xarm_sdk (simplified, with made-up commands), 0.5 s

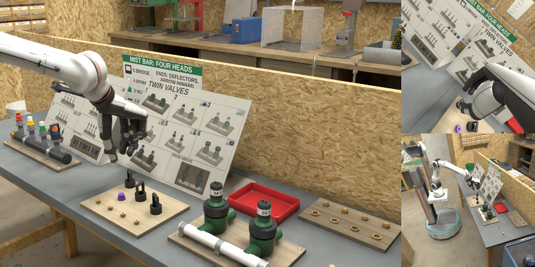R 612 -231 118, -1 1 -100, 92 38 0, 34, tips 21 39 177, 34 94 178, 9 95 178, -14 57 94, -30 56 84. Base. Camera 95 -1225 581, 59 73 -35, 77 -63 0
arm.set_servo_cartesian([611.9, -231.3, 118.4, -179.8, -0.5, 112.5])
arm.set_gripper_position(212)
arm.move_thumb(21.5, 39.1, 176.7)
arm.move_index(33.9, 94.0, 178.3)
arm.move_middle(9.0, 94.7, 178.3)
arm.move_ring(-14.4, 56.8, 93.9)
arm.move_little(-30.3, 55.8, 84.4)
base.move(0.0, 0.0, 0.0)

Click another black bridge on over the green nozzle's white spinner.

arm.set_servo_cartesian([628.4, -254.6, 89.9, -180.0, -0.1, 114.8])
arm.move_thumb(21.4, 39.2, 176.7)
arm.move_index(33.9, 94.4, 178.4)
arm.move_middle(8.9, 95.6, 178.0)
arm.move_ring(-14.4, 56.7, 93.7)
arm.move_little(-30.6, 55.9, 84.1)
base.move(0.0, 0.2, 0.0)
